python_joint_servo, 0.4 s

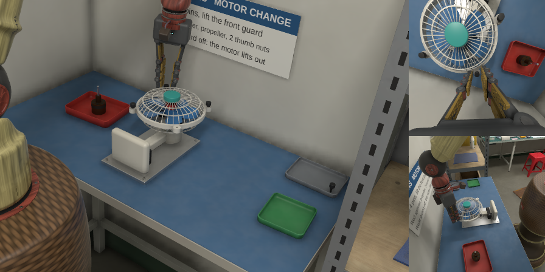R joints -17 27 30 77 3 48 -19, 636 201 933, -4 3 -100, -57 82 4, 22. Torso joints 248. Base. Camera -216 -705 1565, 63 56 -54, 70 -71 9
arm.servo_j([-0.302, 0.469, 0.517, 1.341, 0.051, 0.837, -0.337])
arm.gripper.move(0.022)
torso.move(0.248)
base.move(0.000, 0.000, 0.000)

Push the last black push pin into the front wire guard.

arm.servo_j([-0.267, 0.420, 0.498, 1.357, 0.041, 0.883, -0.337])
